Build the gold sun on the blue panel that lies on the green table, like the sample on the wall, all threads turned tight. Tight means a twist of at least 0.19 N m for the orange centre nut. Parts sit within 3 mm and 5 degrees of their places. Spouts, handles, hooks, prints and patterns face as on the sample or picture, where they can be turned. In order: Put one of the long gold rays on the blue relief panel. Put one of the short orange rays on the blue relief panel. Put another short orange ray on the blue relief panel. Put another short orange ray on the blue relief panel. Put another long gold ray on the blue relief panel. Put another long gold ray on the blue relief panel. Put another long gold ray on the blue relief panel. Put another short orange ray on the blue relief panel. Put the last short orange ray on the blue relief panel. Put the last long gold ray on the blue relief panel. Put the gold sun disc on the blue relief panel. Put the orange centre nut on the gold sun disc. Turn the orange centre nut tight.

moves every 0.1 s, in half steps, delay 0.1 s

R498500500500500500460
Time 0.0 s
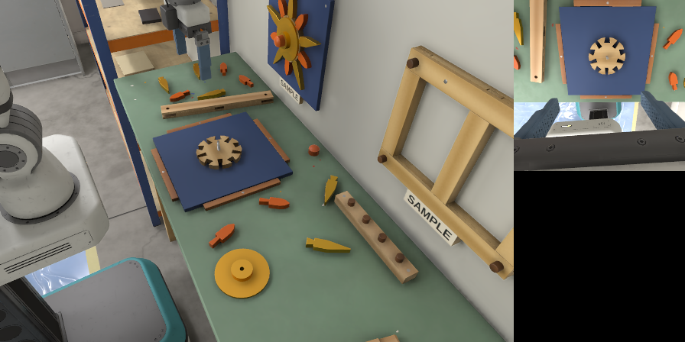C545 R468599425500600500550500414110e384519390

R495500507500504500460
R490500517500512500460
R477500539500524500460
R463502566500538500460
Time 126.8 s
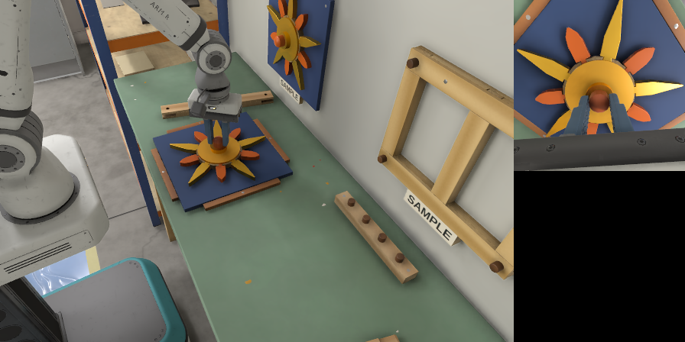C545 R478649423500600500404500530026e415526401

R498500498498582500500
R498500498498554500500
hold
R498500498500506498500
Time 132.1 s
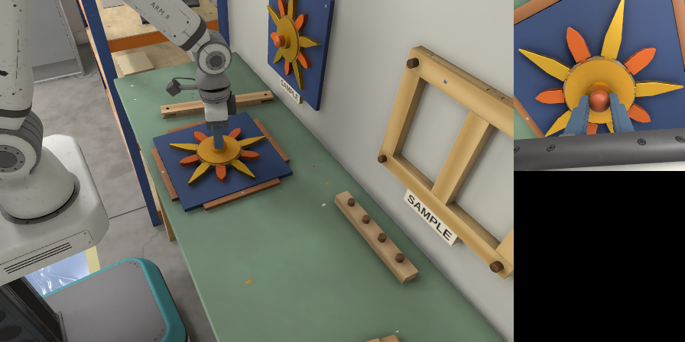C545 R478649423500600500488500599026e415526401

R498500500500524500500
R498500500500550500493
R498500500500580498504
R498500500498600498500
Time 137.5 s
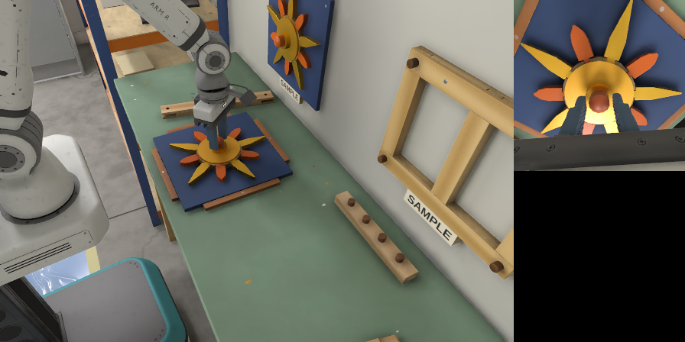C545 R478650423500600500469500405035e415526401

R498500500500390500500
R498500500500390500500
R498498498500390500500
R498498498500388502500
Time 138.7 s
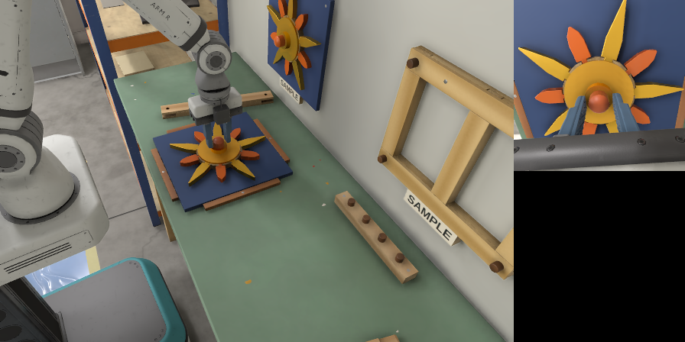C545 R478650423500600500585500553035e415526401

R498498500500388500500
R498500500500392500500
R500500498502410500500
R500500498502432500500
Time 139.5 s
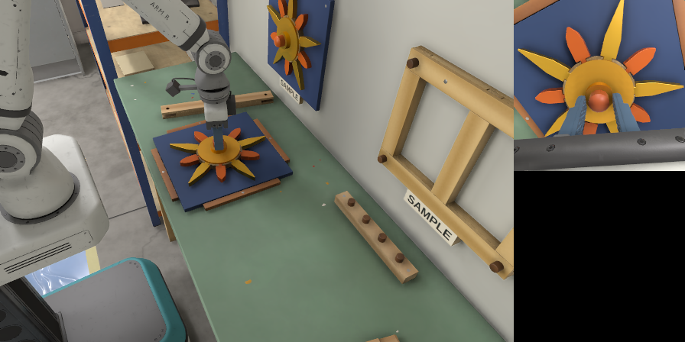C545 R478649424500600500488500599035e415526401

R498500498500500500493
hold
R498500500500500500493
R498500500500502500493
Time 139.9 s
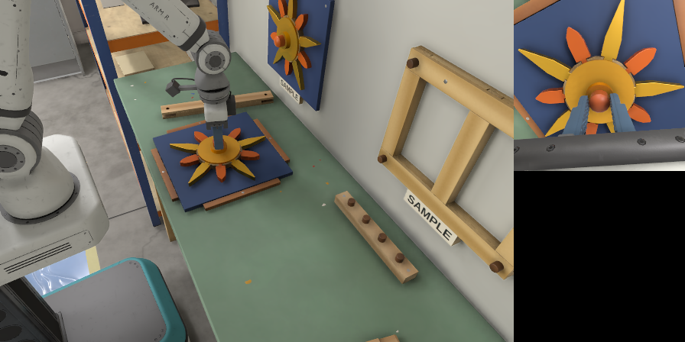C545 R478649423500600500488500599028e415526401

hold
hold
R498500500500504500500
R498500500500524500493
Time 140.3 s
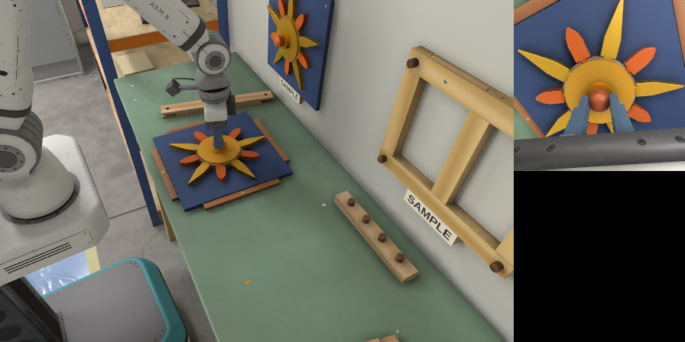C545 R478649423500600500489500599026e415526401

R498500500500550500504
R498500500500578500500
R498500500500600500500
R498500500500610500500
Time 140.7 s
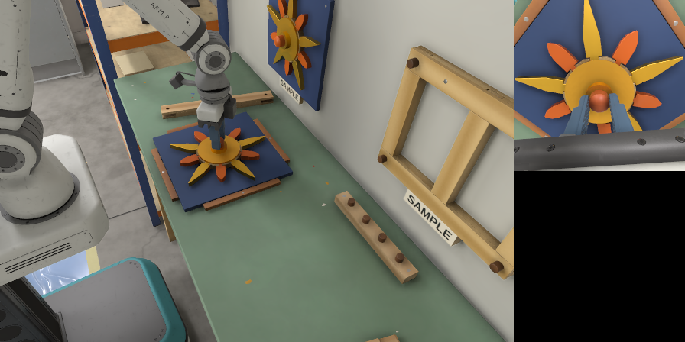C545 R478650423500600500532500595026e415526401

R498500500500610500500
R498500500500610500500
R498500500500612500500
R498500500500612500500
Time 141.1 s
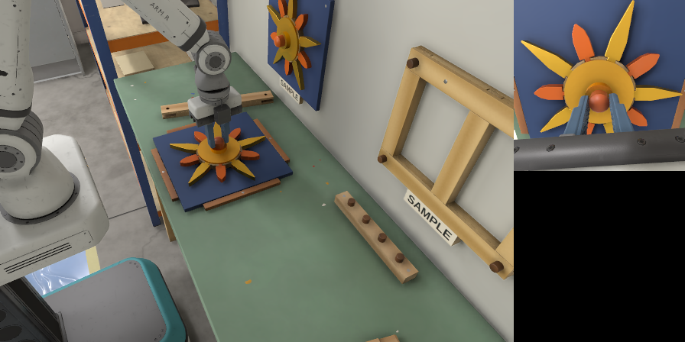C545 R478650423500600500586500551026e415526401

R500500500498610500500
R500500500498610500500
R500500500500612500500
R500500500500612498500
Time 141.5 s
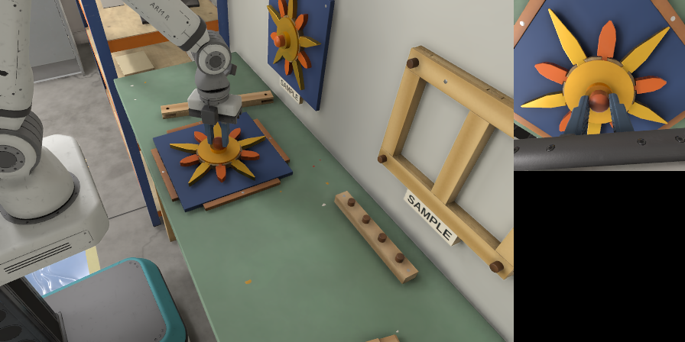C545 R478650423500600500593500462026e415526401

R500500500500610498500
R500500500500612500500
R500500498500614500500
R498500498500614500504
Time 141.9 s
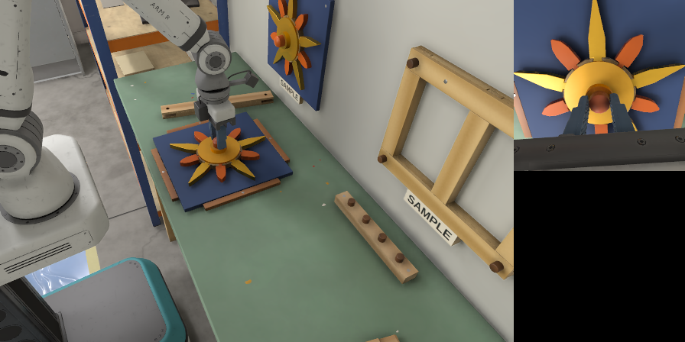C545 R478650423500600500537500407027e415526401

R498500498500612500500
R498500500498614500500
R498500500498614500500
R498500500500612498500
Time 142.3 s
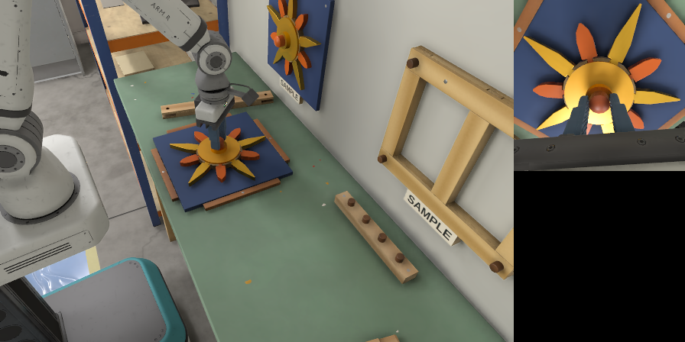C545 R478650423500600500457500410028e415526401

R498500500500612498500
R498500500500612500500
R498500500500614500500
R500500500498614500500
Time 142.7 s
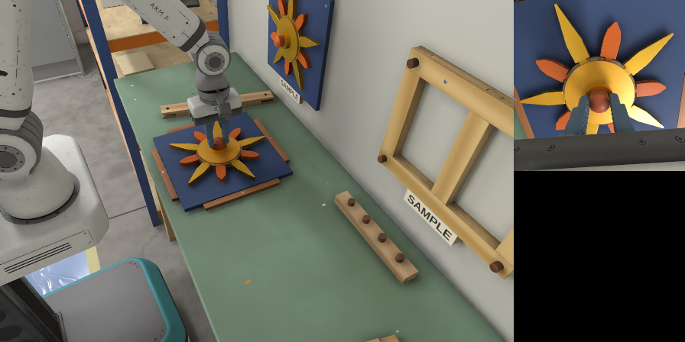C545 R478650423500600500405500469027e415526401

R500500500498614500500
R500500500500614500500
R498500498500608500500
R498500498500592500500
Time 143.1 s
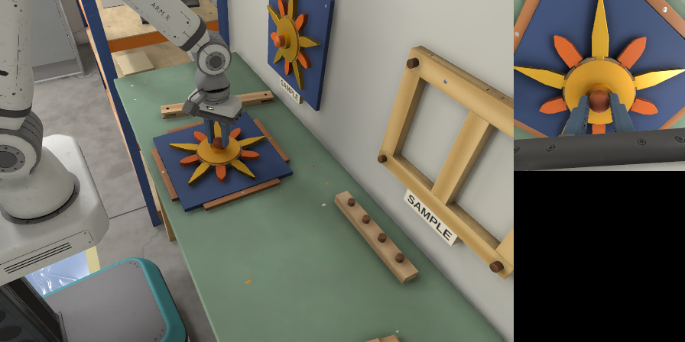C545 R478650423500600500412500548028e415526401

R498500498500570500500
R500500500500540500500
R500500500500516500500
hold
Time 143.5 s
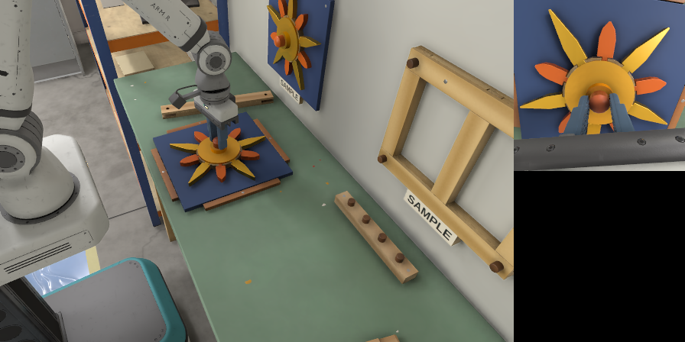C545 R478650423499600500439500579027e415526401

hold
R498500498500502498533
hold
hold
R498498500
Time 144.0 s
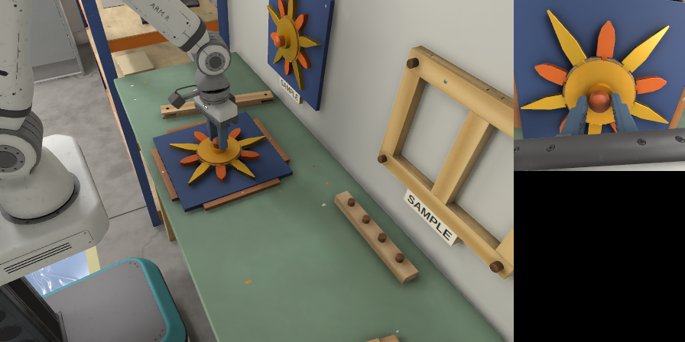C545 R478650423500600500440500580036e415526401

hold
hold
hold
hold
R498496498
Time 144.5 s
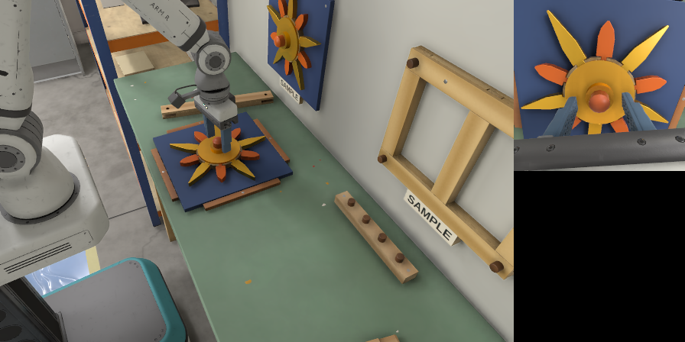C545 R478650423500600500440500580060e415526401

R498490498
R500478500
R500464500
R494450497
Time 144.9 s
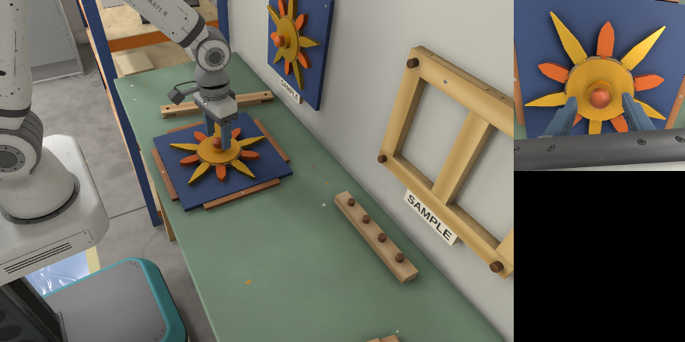C545 R478647423500600500440500580060e413526401

R485440494
R469436490
R456436484
R446440481
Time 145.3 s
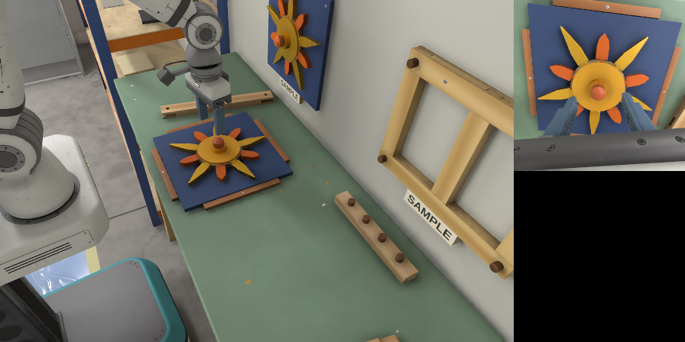C545 R474634422500600500440500580060e404522397

R444446480
R452458483
R465472487
R479484491500500502500
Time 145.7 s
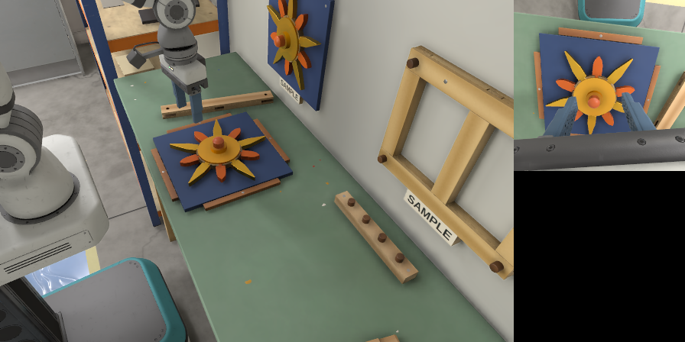C545 R463624418501600500440500580060e388520392

hold
hold
R498500500
hold
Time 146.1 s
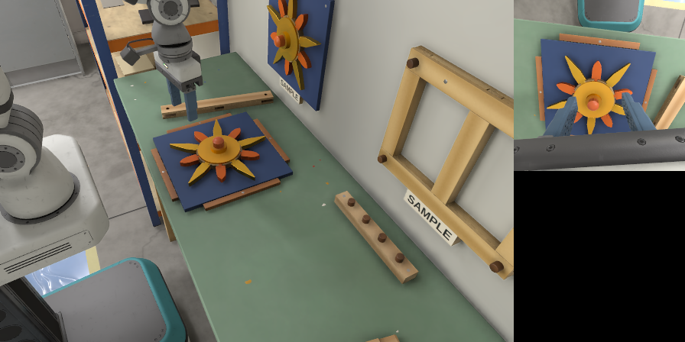C545 R462622418500600500440500580060e384519390

hold
hold
hold
hold
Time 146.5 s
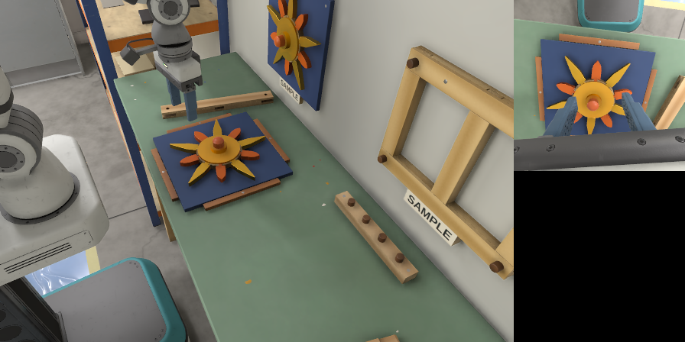C545 R462622418500600500440500580060e384519390

hold
hold
hold
hold
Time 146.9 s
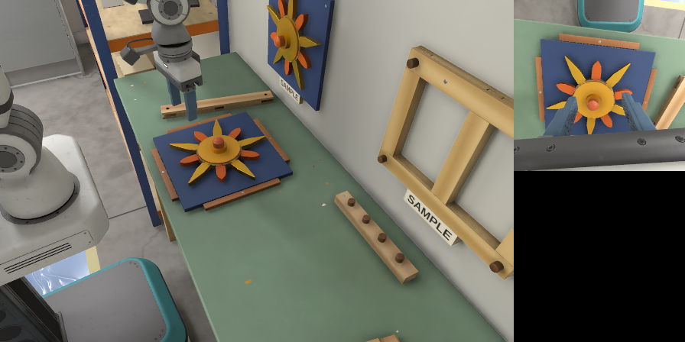C545 R462622418500600500440500580060e384519390

done
